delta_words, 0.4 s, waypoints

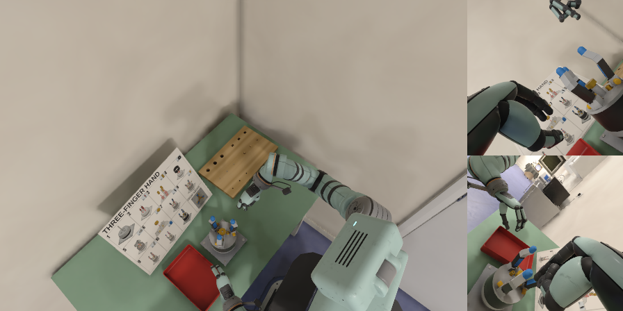R 28 1021 422, -14 98 -10, -81 -18 -56, 0, tips 18 37 68, 15 40 105, 5 37 62. L -71 1131 230, -36 72 60, 37 70 -61, 24, tips 13 -21 104, 18 -58 105, 4 -58 105. Base. Camera 2086, -1 85 53, 100 1 0

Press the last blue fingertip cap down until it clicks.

done
